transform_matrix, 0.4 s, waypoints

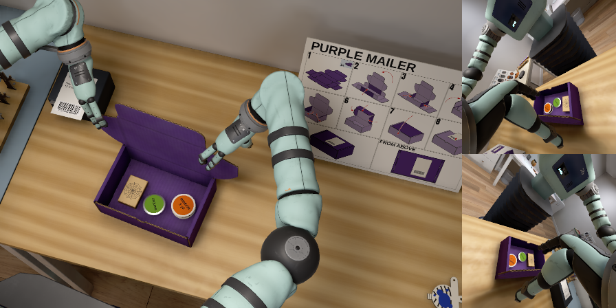R 514 -170 242, 4 12 -99, -78 63 4, 81, tips 13 -8 104, 18 86 105, 3 87 105. L 513 124 243, 4 -12 -99, 77 64 -5, 81, tips 13 8 104, 17 -86 105, 3 -86 105. Base. Camera 84 -366 1346, 36 16 -92, 38 -92 -1
right matrix: -0.626 -0.779 0.040 0.514 -0.771 0.625 0.121 -0.170 -0.119 0.045 -0.992 0.242; gripper: 0.081; thumb: 0.013 -0.008 0.104; index: 0.018 0.086 0.105; middle: 0.003 0.087 0.105
left matrix: -0.641 0.767 0.040 0.513 0.758 0.640 -0.121 0.124 -0.118 -0.047 -0.992 0.243; gripper: 0.081; thumb: 0.013 0.008 0.104; index: 0.017 -0.086 0.105; middle: 0.003 -0.086 0.105
base: 0.000 0.000 0.000

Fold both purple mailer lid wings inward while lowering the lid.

right matrix: -0.627 -0.778 0.040 0.514 -0.770 0.626 0.120 -0.170 -0.118 0.044 -0.992 0.224; gripper: 0.068; thumb: 0.013 0.000 0.104; index: 0.018 0.083 0.105; middle: 0.004 0.079 0.105
left matrix: -0.641 0.766 0.040 0.513 0.758 0.641 -0.122 0.125 -0.119 -0.048 -0.992 0.224; gripper: 0.072; thumb: 0.013 0.004 0.105; index: 0.017 -0.083 0.105; middle: 0.003 -0.081 0.105
